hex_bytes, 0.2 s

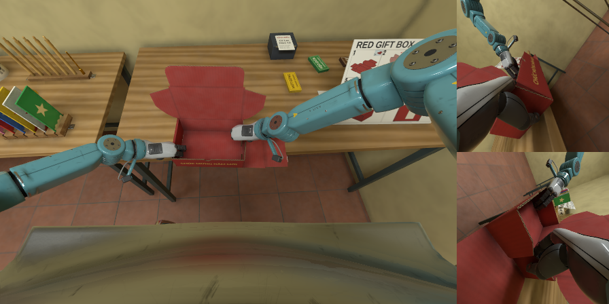R 50 592 376, 4 90 44, -99 0 10, 0, tips 10 40 123, 20 52 125, 3 52 125. L -187 617 319, 20 91 37, -96 26 -9, 4, tips 10 -38 122, 21 -55 124, 5 -59 125. Base. Head -1 62. Camera 634, 0 88 47, 100 0 0

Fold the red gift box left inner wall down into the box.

800800800800800800FFF80E7FF8008008008007FD80E808800800800800800800FFF80181980C8037E680E800800800800800800800800
